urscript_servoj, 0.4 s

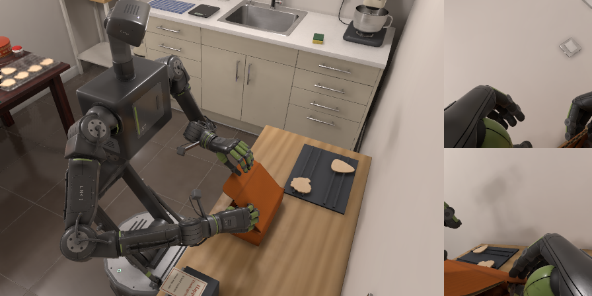R joints 41 53 -57 102 117 -14 -3, 515 -93 130, 5 86 -50, 92 15 35, 5, tips 13 36 123, 21 53 123, 4 61 125, -12 64 122, -27 63 110. L joints 24 9 -54 129 -36 -68 45, 464 -31 220, 78 -19 -59, -58 14 -80, 29, tips 15 -25 124, 21 -69 126, 4 -69 125, -12 -70 122, -28 -72 109. Torso joints 444. Base. Camera 724 -776 1012, -30 68 -66, 90 43 3
servoj([0.7172, 0.9220, -0.9965, 1.7731, 2.0368, -0.2430, -0.0520]) # right
rq_move(240) # right
set_thumb([0.013, 0.036, 0.123]) # right
set_index([0.021, 0.053, 0.123]) # right
set_middle([0.004, 0.061, 0.125]) # right
set_ring([-0.012, 0.064, 0.122]) # right
set_little([-0.027, 0.063, 0.110]) # right
servoj([0.4236, 0.1589, -0.9373, 2.2531, -0.6298, -1.1908, 0.7801]) # left
rq_move(177) # left
set_thumb([0.015, -0.025, 0.124]) # left
set_index([0.021, -0.069, 0.126]) # left
set_middle([0.004, -0.069, 0.125]) # left
set_ring([-0.012, -0.070, 0.122]) # left
set_little([-0.028, -0.072, 0.109]) # left
set_torso([0.444])
set_base([0.000, 0.000, 0.0000])

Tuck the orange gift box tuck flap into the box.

servoj([0.7344, 0.9243, -1.0268, 1.7643, 2.0331, -0.2455, -0.0174]) # right
rq_move(255) # right
set_thumb([0.018, 0.055, 0.116]) # right
set_index([0.020, 0.049, 0.121]) # right
set_middle([0.004, 0.055, 0.123]) # right
set_ring([-0.012, 0.060, 0.121]) # right
set_little([-0.029, 0.061, 0.109]) # right
servoj([0.4250, 0.1530, -0.9560, 2.2354, -0.6503, -1.1874, 0.8011]) # left
set_thumb([0.015, -0.024, 0.124]) # left
set_index([0.021, -0.068, 0.126]) # left
set_little([-0.027, -0.072, 0.109]) # left
set_base([0.000, 0.000, 0.0001])
